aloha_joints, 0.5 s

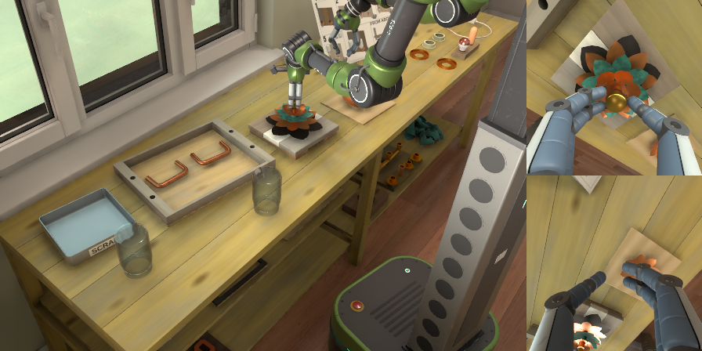R joints 4 27 59 33 -61 122, 676 -207 171, 0 0 -100, -72 -69 0, 23, tips 0 -20 145, 12 19 147, -12 19 147. L joints -8 9 78 24 -55 139, 569 113 133, -1 1 -100, 76 -65 -1, 29, tips 0 27 146, 12 -19 146, -12 -19 147. Torso joints 793. Base. Camera -538 1101 1059, 60 -47 -64, -61 -79 1
[-0.145, 0.163, 1.363, 0.427, -0.963, 2.427, 0.23, 0.000, 0.027, 0.146, 0.012, -0.019, 0.146, -0.012, -0.019, 0.147, 0.065, 0.475, 1.022, 0.577, -1.056, 2.138, 0.18, 0.000, -0.020, 0.145, 0.012, 0.019, 0.147, -0.012, 0.019, 0.147, 0.793, 0.000, 0.000, 0.000]

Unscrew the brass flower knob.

[-0.084, 0.401, 1.030, 0.660, -1.642, 1.251, 0.25, 0.000, 0.025, 0.146, 0.012, -0.023, 0.146, -0.012, -0.024, 0.147, 0.065, 0.473, 1.025, 0.577, -1.057, 2.138, 0.18, 0.000, -0.020, 0.146, 0.012, 0.019, 0.147, -0.012, 0.019, 0.147, 0.793, 0.000, 0.000, 0.000]
